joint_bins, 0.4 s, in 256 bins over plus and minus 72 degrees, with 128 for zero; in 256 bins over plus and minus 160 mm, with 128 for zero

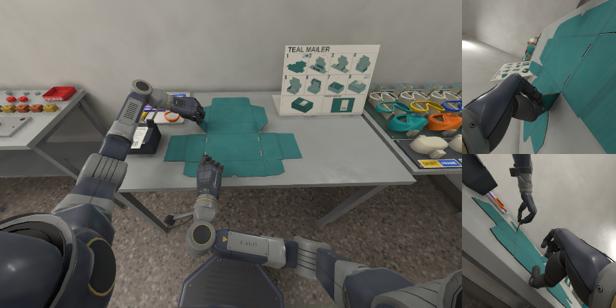R joints -17 23 -69 96 -62 -88 61, 417 108 36, 75 -12 -65, 65 24 72, 28, tips 16 17 106, 16 76 107, 6 44 75, -10 40 66, -21 39 60. L joints 33 67 -44 43 97 -83 -105, 656 213 56, 42 -29 -86, 9 96 -28, 0, tips 16 -37 124, 22 -53 126, 4 -51 124, -13 -47 121, -28 -49 109. Torso joints 412. Base. Head 7 51. Camera 109 10 517, 63 7 -78, 11 -99 0

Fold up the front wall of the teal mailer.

128 128 128 128 128 128 128 75 128 128 128 128 128 128 128 128 128 128 128 128 128 128 128 128 130 129 130 128 127 132 0 128 128 128 128 128 128 128 128 128 128 128 128 128 128 128 128 128 128 128 128 128
